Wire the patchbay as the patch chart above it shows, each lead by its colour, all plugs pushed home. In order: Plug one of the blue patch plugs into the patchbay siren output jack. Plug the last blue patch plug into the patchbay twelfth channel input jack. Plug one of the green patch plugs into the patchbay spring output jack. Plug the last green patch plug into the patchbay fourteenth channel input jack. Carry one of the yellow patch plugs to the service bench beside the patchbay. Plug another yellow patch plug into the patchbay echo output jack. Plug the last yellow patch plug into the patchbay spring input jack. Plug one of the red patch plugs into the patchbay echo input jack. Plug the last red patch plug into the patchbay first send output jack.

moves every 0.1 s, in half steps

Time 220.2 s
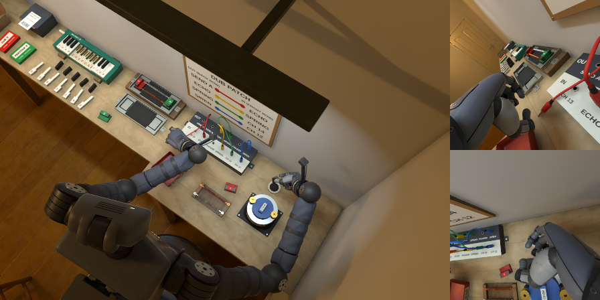C569 R554862359423560524563563545013t517527606i518567608m506543574r490541566l479539560e545843265 L453891408476595518561530427012t517472606i517433608m507457574r490460566l479461559e409862343

L503516507
L505534513500498500500e504494511
L507544518e505492515
L506544520e507490516
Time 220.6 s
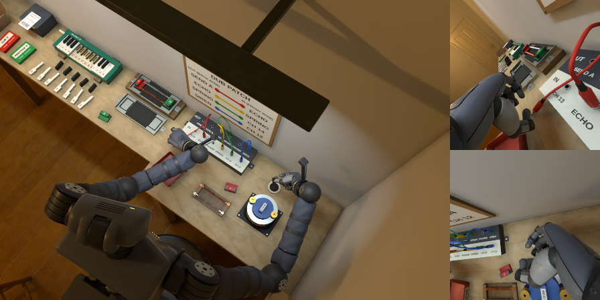C569 R554862359423560524563563545013t517527606i518567608m506543574r490541566l479539560e545843265 L454897410475595518562530427012t517472606i517433608m507457574r490460566l479461559e410861344

L507538516e508492512
L506530511e509494508
L504522509500500498500e505494507
L503516507e502494509
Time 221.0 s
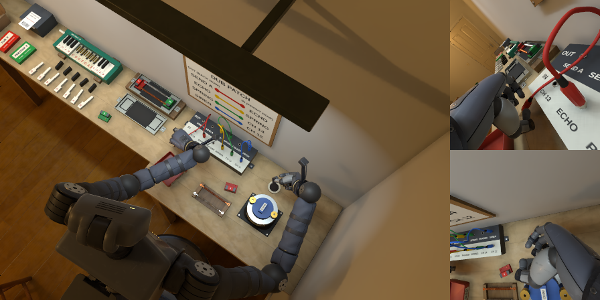C569 R554862359423560524563563545013t517527606i518567608m506543574r490541566l479539560e545843265 L455904413476595518562530428012t517472606i517433608m507457574r490460566l479461559e412859347

L501512504e501496506
L501508504
L500504502
hold
hold
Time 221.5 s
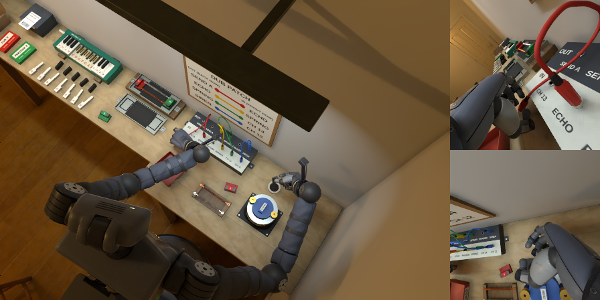C569 R554862359423560524563563545013t517527606i518567608m506543574r490541566l479539560e545843265 L456906414476595518562530428012t517472606i517433608m507457574r490460566l479461559e412858347

hold
Lt501496501i501505500
hold
Li500505500
Lt500498500i500505500
